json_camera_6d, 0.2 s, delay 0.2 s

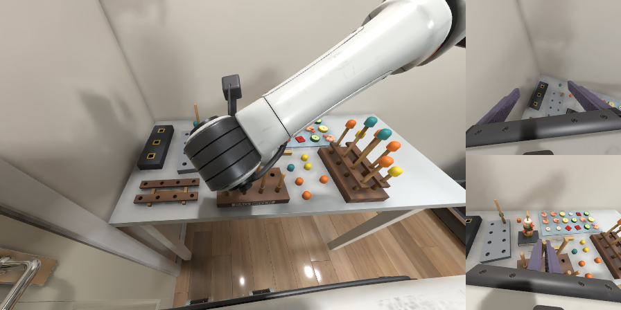R 31 -35 412, 16 -13 98, 98 15 -14, 9. L -216 -340 281, -30 20 93, 85 -38 36, 128. Camera 459, 0 -68 -74
{"right": {"position": [0.031, -0.035, 0.412], "rotation": [0.127, -0.980, -0.153, 0.979, 0.148, -0.138], "gripper": 0.009}, "left": {"position": [-0.216, -0.340, 0.281], "rotation": [-0.428, -0.902, 0.050, 0.852, -0.385, 0.356], "gripper": 0.128}}

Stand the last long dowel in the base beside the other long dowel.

{"right": {"position": [0.031, -0.035, 0.411], "rotation": [0.127, -0.981, -0.146, 0.980, 0.147, -0.136], "gripper": 0.032}, "left": {"position": [-0.216, -0.340, 0.280], "rotation": [-0.429, -0.902, 0.050, 0.851, -0.385, 0.356], "gripper": 0.128}}
